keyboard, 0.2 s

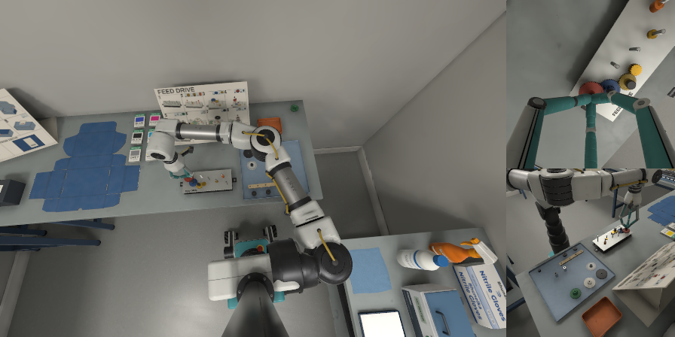R -317 913 320, 0 100 0, 13 0 -99, 0, tips 0 -4 200, 4 3 199, -5 3 199. Base. Camera 1791, 0 93 36, 100 0 0

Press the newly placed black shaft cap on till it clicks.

> r3
